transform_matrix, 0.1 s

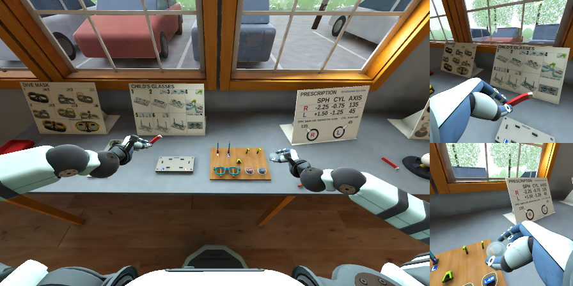R 492 -256 153, 51 53 -68, 71 -70 0, 22, tips 12 15 105, 13 63 105, 5 37 56, -8 35 51. L 500 265 219, 52 -52 -68, -70 -71 0, 0, tips 14 -31 105, 15 -45 106, 5 -37 54, -8 -36 48. Base. Head 0 49. Camera 131 4 647, 66 0 -75, 0 -100 0
right matrix: 0.477 0.713 0.514 0.492 0.479 -0.701 0.528 -0.256 0.737 -0.005 -0.676 0.153; gripper: 0.022; thumb: 0.012 0.015 0.105; index: 0.013 0.063 0.105; middle: 0.005 0.037 0.056; ring: -0.008 0.035 0.051
left matrix: 0.488 -0.703 0.517 0.500 -0.479 -0.711 -0.515 0.265 0.730 0.004 -0.684 0.219; gripper: 0.000; thumb: 0.014 -0.031 0.105; index: 0.015 -0.045 0.106; middle: 0.005 -0.037 0.054; ring: -0.008 -0.036 0.048
base: 0.000 0.000 0.000
head: -0.001 0.850

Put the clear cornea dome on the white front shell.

right matrix: 0.476 0.713 0.514 0.492 0.478 -0.701 0.529 -0.257 0.738 -0.006 -0.675 0.153; gripper: 0.007; thumb: 0.013 0.020 0.104; index: 0.014 0.058 0.105
left matrix: 0.487 -0.704 0.517 0.500 -0.481 -0.711 -0.514 0.263 0.729 0.002 -0.685 0.220; thumb: 0.015 -0.039 0.102; index: 0.016 -0.037 0.103; middle: 0.005 -0.038 0.054
base: -0.002 -0.015 0.000
